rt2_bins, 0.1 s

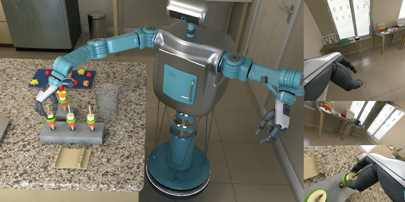R 720 -312 135, 6 13 -99, 91 -42 -1, 21, tips 14 28 124, 21 64 126, 4 65 125. L 456 509 291, 34 -37 -87, -73 -68 0, 14, tips 15 -27 124, 15 -67 125, 7 -44 74. Base. Camera 1266 604 991, -65 -44 -62, -59 81 4

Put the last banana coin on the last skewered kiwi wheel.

0 128 128 127 128 128 128 238 128 128 128 128 128 128 128 128 128 128 128 128 128 128 128 217 128 128 128 128 128 128 128 128 128 128 128 128
